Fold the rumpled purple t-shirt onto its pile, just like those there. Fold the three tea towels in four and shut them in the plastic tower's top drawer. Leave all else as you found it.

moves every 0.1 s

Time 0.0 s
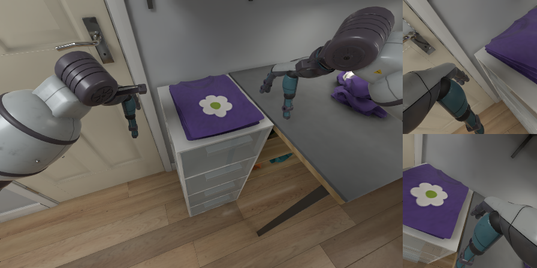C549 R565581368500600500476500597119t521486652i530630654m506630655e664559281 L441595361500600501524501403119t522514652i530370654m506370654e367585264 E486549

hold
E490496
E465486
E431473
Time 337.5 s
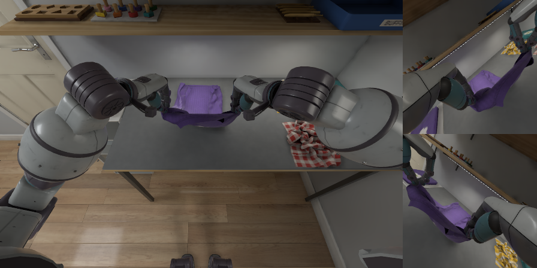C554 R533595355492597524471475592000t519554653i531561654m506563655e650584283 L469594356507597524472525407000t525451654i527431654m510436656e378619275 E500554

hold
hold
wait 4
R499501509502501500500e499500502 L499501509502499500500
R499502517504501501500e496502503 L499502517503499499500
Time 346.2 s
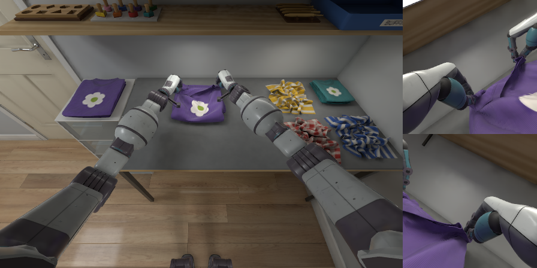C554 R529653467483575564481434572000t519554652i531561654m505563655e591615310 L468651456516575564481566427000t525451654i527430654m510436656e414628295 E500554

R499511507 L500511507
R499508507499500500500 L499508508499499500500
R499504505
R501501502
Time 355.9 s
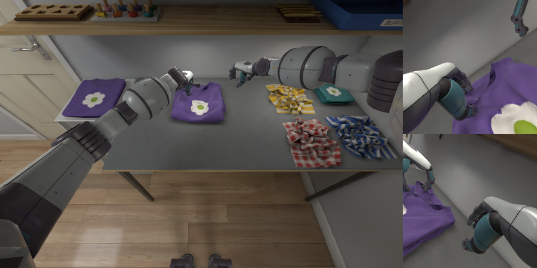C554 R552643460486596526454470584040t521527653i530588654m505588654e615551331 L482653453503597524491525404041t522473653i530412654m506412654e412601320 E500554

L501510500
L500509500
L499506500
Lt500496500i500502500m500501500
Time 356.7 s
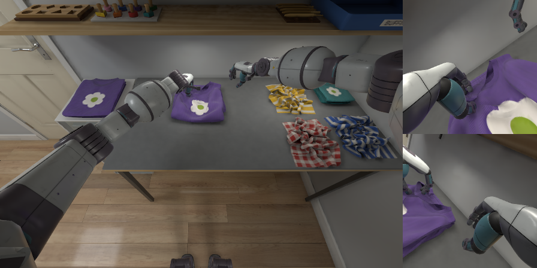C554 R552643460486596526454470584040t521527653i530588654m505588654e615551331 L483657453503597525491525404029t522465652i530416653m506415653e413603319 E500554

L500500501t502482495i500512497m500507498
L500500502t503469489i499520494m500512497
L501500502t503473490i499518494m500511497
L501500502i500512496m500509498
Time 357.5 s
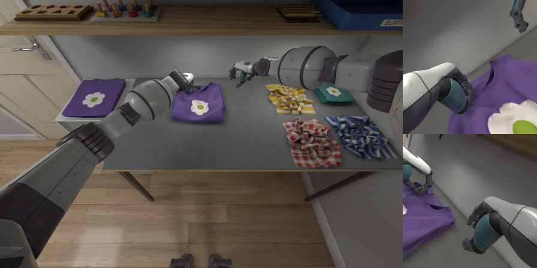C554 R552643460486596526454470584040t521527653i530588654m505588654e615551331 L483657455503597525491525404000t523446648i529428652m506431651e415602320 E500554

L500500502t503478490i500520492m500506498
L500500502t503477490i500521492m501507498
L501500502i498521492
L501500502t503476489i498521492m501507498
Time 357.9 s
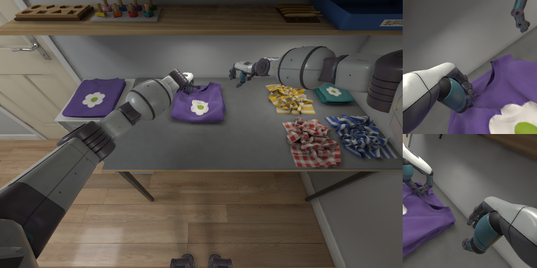C554 R552643460486596526454471584040t521527653i530588654m505588654e615551331 L483657456503597525491525404000t523446649i531429653m506433652e415602320 E500554

L501500502t503475488i498522491
L500500502i499523491m500508497
L500500502t504474487i499523490
L500500503i501524490
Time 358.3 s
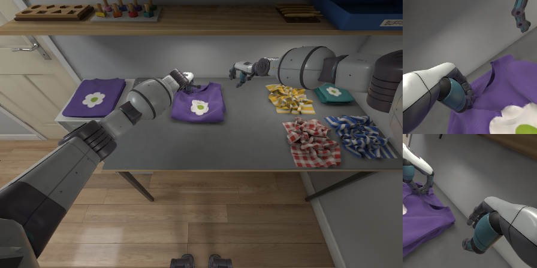C554 R552643460486596526454470584040t521527653i530588654m505588654e615551331 L483657456503597525491525404000t521446650i527429654m506434652e416602321 E500554

Lt505473488m500508497
L500500502t504473487
L500500501t503474487i494518492m501509496
Lt503477489i493513494m502510496
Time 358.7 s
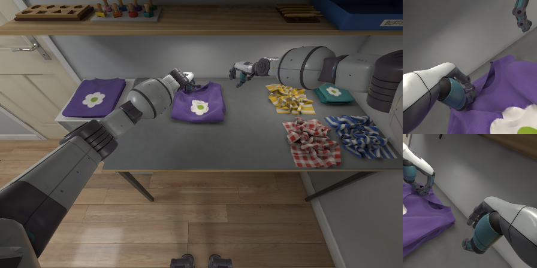C554 R552643460486596526454470584040t521527653i530588654m505588654e615551331 L483657457503597524491525404000t523441648i536439651m505434653e417601321 E500554

hold
Lt504477488i495517491m501511495
Lt505477488i498522489
hold
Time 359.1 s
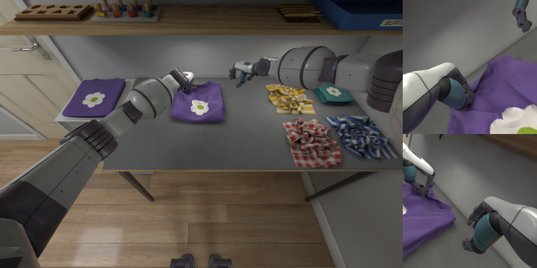C554 R552643460486596526454470584040t521527653i530588654m505588654e615551331 L483657457503597525491525404000t520440649i528432654m505433653e417601321 E500554

hold
hold
Li496520490
hold
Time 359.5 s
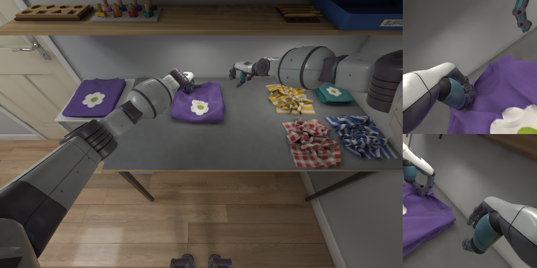C554 R552643460486596526454470584040t521527653i530588654m505588654e615551331 L483657457503597525491525404000t521440649i531434654m506433654e417601321 E500554

hold
Li498522489
hold
L500498502502500500500
L499494505504500500500
L498491507506500500500
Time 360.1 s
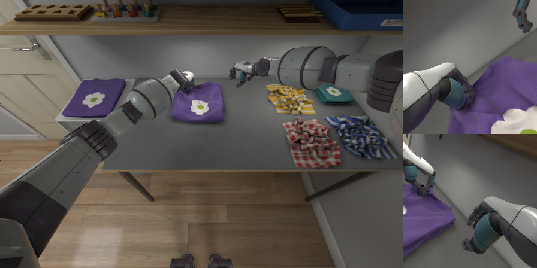C554 R552643460486596526454471584040t521527653i530588654m505588654e615551331 L483656458503596527490527404000t521440649i530433654m505433654e417602321 E500554

L497489508507500499500
L497491508507500499500
L497492509507500499500
L498495510507500499500
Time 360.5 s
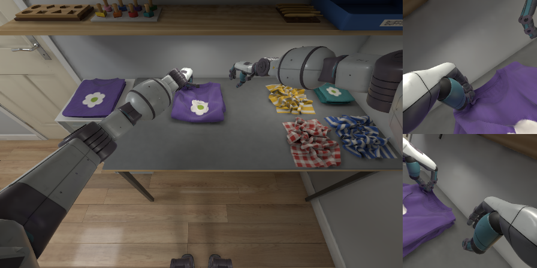C554 R552643460486596526454470584040t521527653i530588654m505588654e615551331 L482651462504593537491537407000t521440649i530433654m505433654e416603320 E500554

L497497512508500499500e503504499
L497498513509499499500e506505498
L497499514510499499500
L497501514510500499500
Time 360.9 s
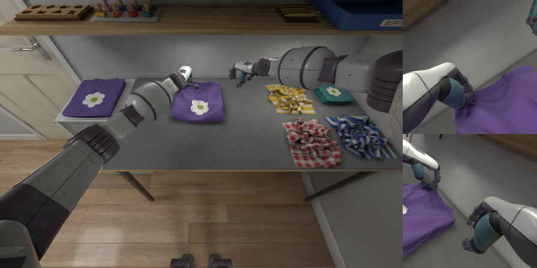C554 R552643460486596526454470584040t521527653i530588654m505588654e615551331 L481650468505588548492548413000t521440649i530433654m505433654e419605319 E500554

L497503513510500500500
L497504512509500500500
L497505511507500499500
L498505510506500499500
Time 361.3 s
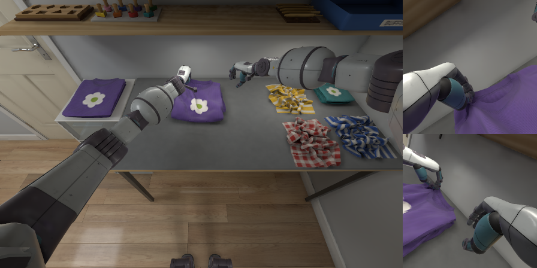C554 R552643460486596526454470584040t521527653i530588654m505588654e615551331 L479651474506582557492558419000t521440649i530433654m505433654e424609318 E500554

L498506508505500500500
L498507508505499500500
L498506509505499500500
L499506506504500500500
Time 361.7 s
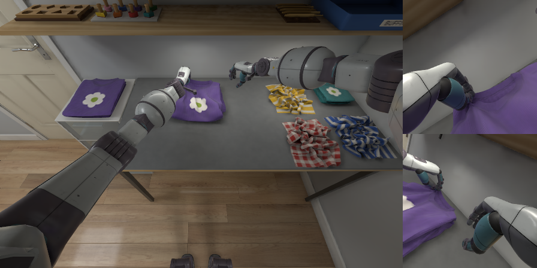C554 R552643460486596526454470584040t521527653i530588654m505588654e615551331 L479654478506578563493563423000t521440649i530433654m505433654e432612318 E500554

hold
hold
hold
hold
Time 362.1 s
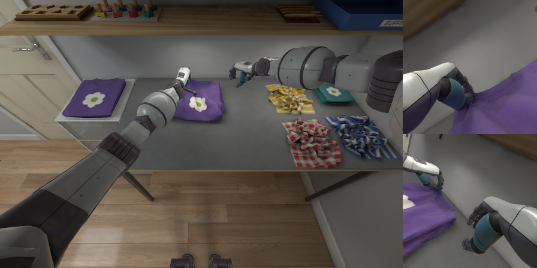C554 R552643460486596526454470584040t521527653i530588654m505588654e615551331 L478654479506576564492564424000t521440649i530433654m505433654e434612317 E500554

L500501500
hold
hold
hold
hold
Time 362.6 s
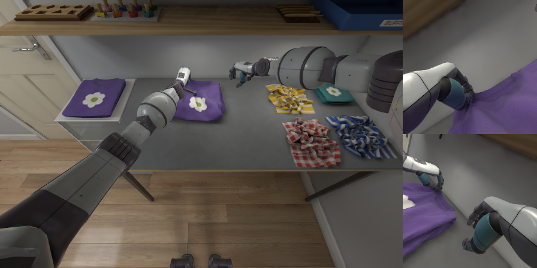C554 R552643460486596526454470584040t521527653i530588654m505588654e615551331 L478654478506576564492564424000t521440649i530433654m505433654e434613317 E500554

L500500500498500500500t505477488
L501501499496500500500t504487493i499514493m501506496
L501501499496500500500t502510502i499496499m501493500
L502503498496500501500t501528505i500484501m500484501
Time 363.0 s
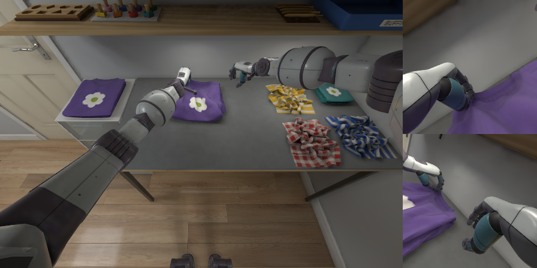C554 R552643460486596526454471584040t521527653i530588654m505588654e615551331 L479655478506579561492561421000t520442648i530431653m506428654e432610319 E500554

L501502498495500501500t501532505i500483501m500481501
L501501498495500501500t500525503i500486501
L500501499497500500500t500509500m500495500
Lt500502500
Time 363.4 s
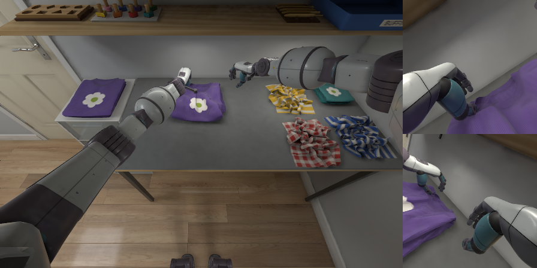C554 R552643460486596526454471584040t521527653i530588654m505588654e615551331 L479656477505582556492557418037t522471653i530414655m505413654e430608321 E500554

hold
Lm500501500
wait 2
L500495502498500500500t499500501
L500489504496500500500
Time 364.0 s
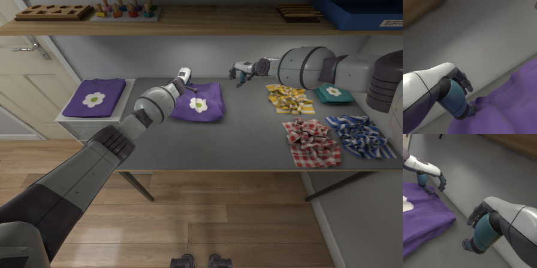C554 R552643460486596526454471584040t521527653i530588654m505588654e615551331 L479655477505583556492556417037t522471653i530414655m506414654e429606321 E500554

L499486505495500501500e491480513
L499488504495500501500t500499500e492480512
L499488504495500501500
L498486503495501500500
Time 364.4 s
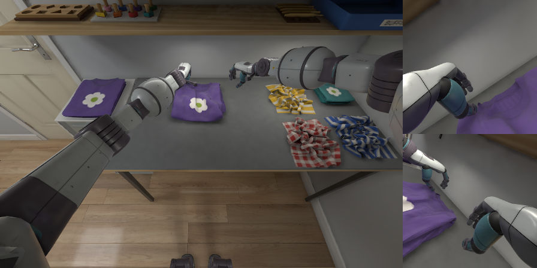C554 R552643460486596526454471584040t521527653i530588654m505588654e615551331 L479650479504586550492550414036t521471654i530414655m505414654e426599326 E500554

L488488495493505501500
L477493486491509503500
L470493481489511503500
L471494479488511502500
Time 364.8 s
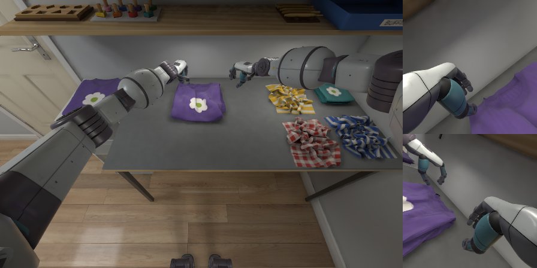C554 R552643460486596526454470584040t521527653i530588654m505588654e615551331 L471646474505592539481540410036t521470654i530414655m505414654e413589327 E500554

L472493480488511502500
L473494480488511503500e468469500
L473493480488512503500e473473499
L472493480488511503500e478479498
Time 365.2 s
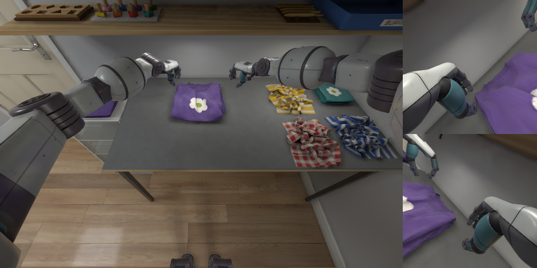C554 R552643460486596526454470584040t521527653i530588654m505588654e615551331 L459644465506597523466524409036t521470654i530414655m505414654e399578327 E500554

L472493481489511502500e483485497
L474494482489511502500
L484495489493507501500
L494498496
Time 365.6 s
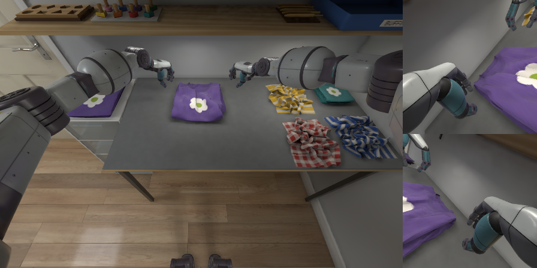C554 R552643460486596526454470584040t521527653i530588654m505588654e615551331 L450642457505599510453511413036t521470654i530414655m505414654e394573326 E500554

hold
L500500500499500500500
hold
R500499498 L500500500
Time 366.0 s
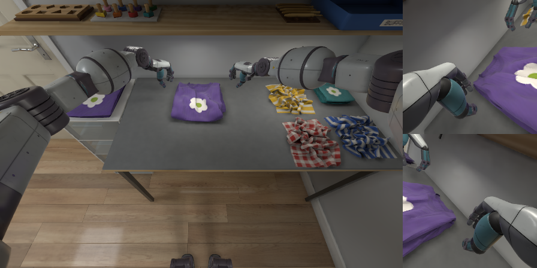C554 R552643460486596526454470584040t521527653i530588654m505588654e615551331 L450642457505599509453510413036t521470654i530414655m505414654e393573325 E500554

R501497484500499500500
R502494469500498500500
R503493459500497500500
R504493454499497500500e512449492
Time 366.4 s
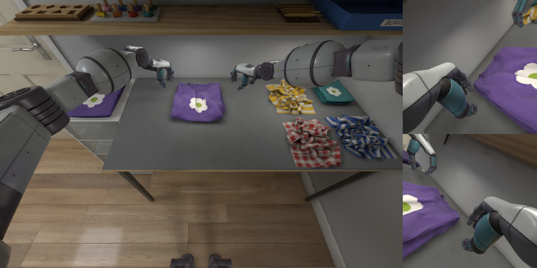C554 R553641449485595527452469582040t521527653i530588654m505588654e618536329 L450642457505599509453510413036t521470654i530414655m505414654e393573326 E500554

R505494451499497500500e516458488
R505493452499497500500e520468484
R504493452498497500500e524477480
R504492453498497500500e527483477
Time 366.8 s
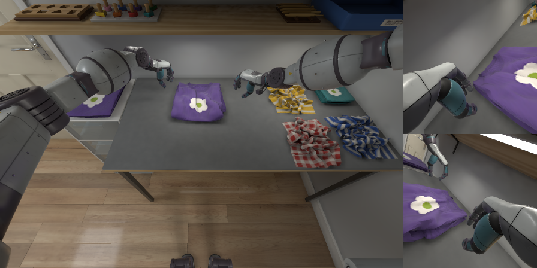C554 R555638429484595526449470580040t521527653i530588654m505588654e626520323 L450642457505599509453510413036t521470654i530414655m505414654e394573325 E500554

R503493452499496500500e528488475
R503493451499496500500e529491473
R503491453499496500500e531495470
R503493453499496500500e529496470
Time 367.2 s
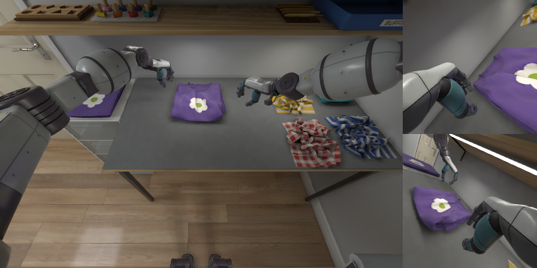C554 R557634409483595525445470578040t521527653i530588654m505588654e638516312 L450642457505599509453510413036t521470654i530414655m505414654e394573326 E500554

R503493452499496500500e528496469
R503491453499497500500e529499466
R504493452499497501500e530506464
R503492453499496501500e530508461
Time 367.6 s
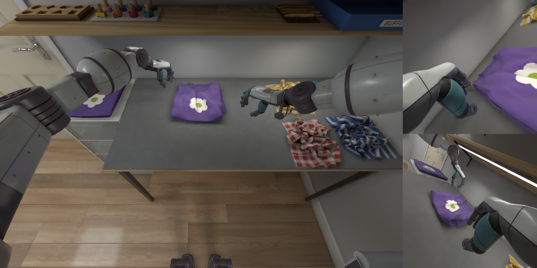C554 R559631389482595524442470576040t521527653i530588654m505588654e650516298 L450642457505599509453510413036t521470654i530414655m505414654e394573326 E500554

R503493453499496500500e529509460
R503490455500496500500e528510457
R503496464e520511467
R501495485
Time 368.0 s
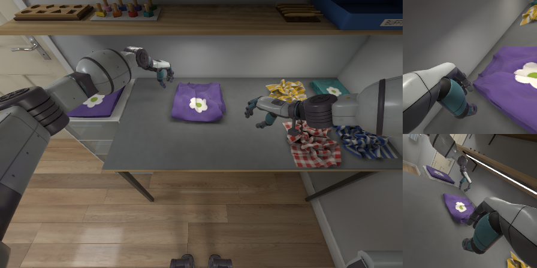C554 R560628371481595524439470573040t521527653i530588654m505588654e661520282 L450642457505599509453510413036t521470654i530414655m505414654e393573326 E500554

hold
hold
hold
R500499500
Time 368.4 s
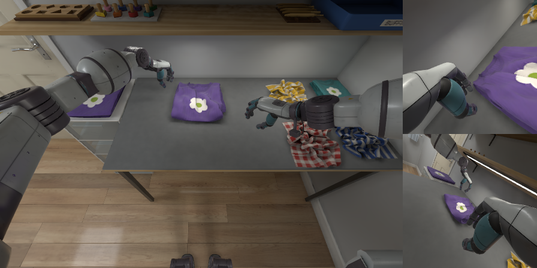C554 R560628370481596523438470573040t521527653i530588654m505588654e662520281 L450642457505599509453510413036t521470654i530414655m505414654e394573325 E500554

hold
R501499498
R500499499
hold
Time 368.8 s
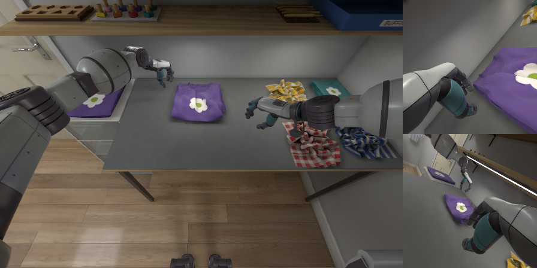C554 R560628370481595523438470573040t521527653i530588654m505588654e662520281 L450642457505599509453510413036t521470654i530414655m505414654e394573326 E500554

hold
hold
hold
hold
R499499501
